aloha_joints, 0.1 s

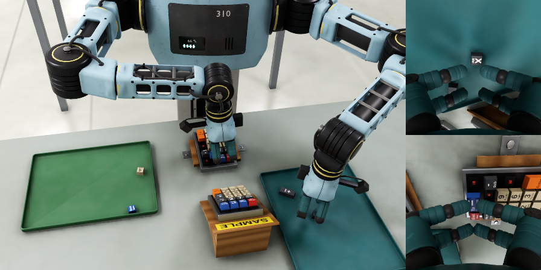R joints 91 16 -94 109 90 -82 -96, 352 38 43, -2 8 -100, -99 -17 0, 6, tips 19 -11 109, 19 11 109, -19 7 107, -19 -7 107. L joints 89 52 -95 95 -87 82 26, 496 231 25, -3 -8 -100, 96 -29 -1, 14, tips 19 15 109, 19 -15 109, -19 -15 109, -19 15 109. Torso joints 656. Base. Camera 1044 -3 781, -72 -1 -70, -1 100 0
[1.552, 0.905, -1.660, 1.667, -1.517, 1.438, 0.462, 0.12, 0.019, 0.015, 0.109, 0.019, -0.015, 0.109, -0.019, -0.015, 0.109, -0.019, 0.015, 0.109, 1.580, 0.281, -1.641, 1.908, 1.566, -1.425, -1.684, 0.05, 0.019, -0.011, 0.109, 0.019, 0.011, 0.109, -0.019, 0.007, 0.107, -0.019, -0.007, 0.107, 0.656, 0.000, 0.000, 0.000]

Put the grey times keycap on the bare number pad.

[1.551, 0.893, -1.662, 1.638, -1.531, 1.435, 0.435, 0.13, 0.019, 0.015, 0.110, 0.019, -0.015, 0.109, -0.019, -0.015, 0.110, -0.019, 0.015, 0.110, 1.575, 0.270, -1.641, 1.904, 1.560, -1.419, -1.692, 0.00, 0.019, -0.008, 0.108, 0.019, 0.007, 0.107, -0.019, 0.007, 0.107, -0.019, -0.008, 0.107, 0.656, 0.000, 0.000, 0.000]
